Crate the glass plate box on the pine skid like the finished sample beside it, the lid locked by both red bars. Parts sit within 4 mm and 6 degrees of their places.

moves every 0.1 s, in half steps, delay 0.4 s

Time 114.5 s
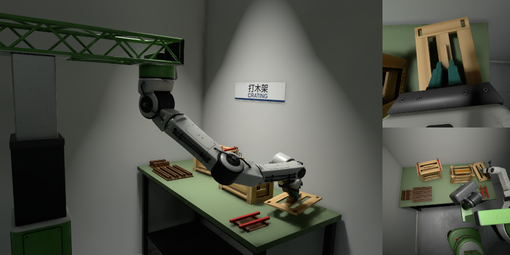C507 R626622558543580542570499428016e534568484

R485394516500488500500
R482388519500488500500
R479390522502484501500e521458491
R475394527502480501500e520460497
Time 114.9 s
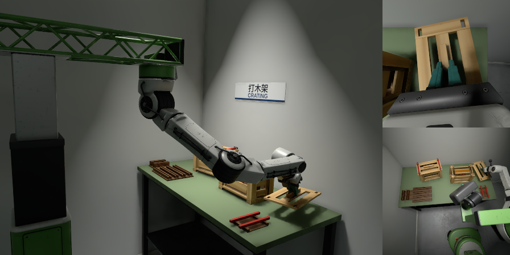C507 R625614559542580543572499431016e536565482

R466410538500472500500
R457428550500466500500
R450454556500462500500
R449472553500460500500
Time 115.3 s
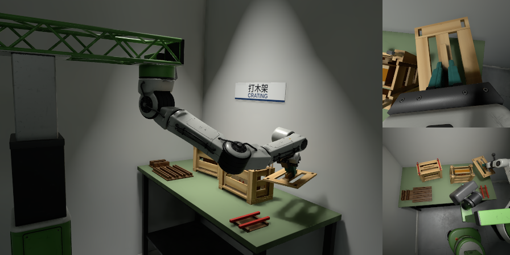C507 R621592563538580546578500438016e540555479

R449488553500460500500
R449494553500462500500
R447498552502462501500
R448500551502462501500
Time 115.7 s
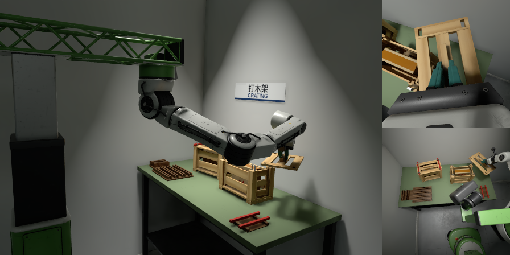C507 R613577573526580554590500457016e544549481

R450504551500460500500
R450506551500460500500
R448506551500462500500
R448508551500462500500
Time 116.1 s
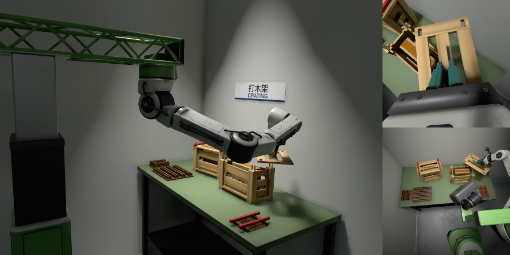C507 R602575584509580559599500485016e547548486

R448512551500462500500
R449514549500462500500
R452516546500462500500
R456516541500466500500
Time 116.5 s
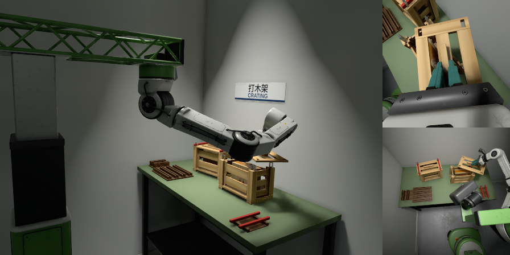C507 R591576595492580559599500514016e550549494

R466512532500474500500
R477508521500482500500
R489504511
hold
